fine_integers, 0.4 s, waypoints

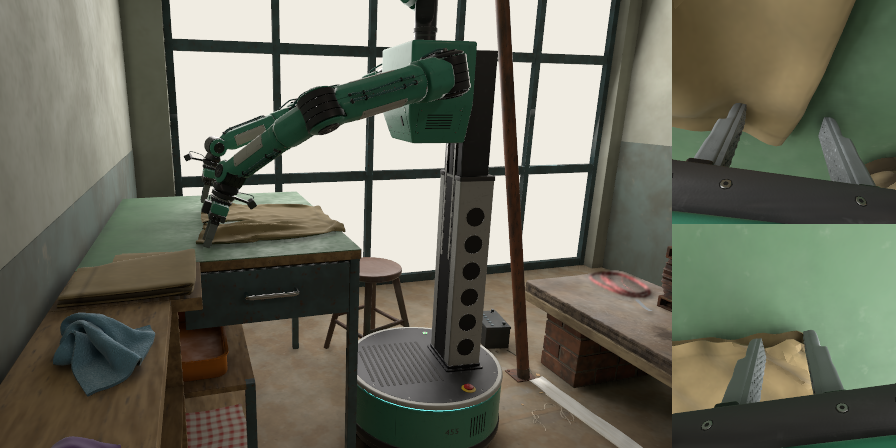R 795 -343 845, 26 1 -96, 11 -99 2, 34. L 754 140 817, 37 3 -93, -8 100 -1, 64. Base. Camera 642 1588 1225, -18 -95 -25, -98 18 1
79521,-34302,84537,31070,1678,4153,3380,75398,14022,81687,-1149,27606,141,6433,0,0,0

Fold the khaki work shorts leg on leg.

79447,-34299,84491,31106,1566,4163,3380,75439,13995,81557,-1243,27599,245,5343,0,4,0
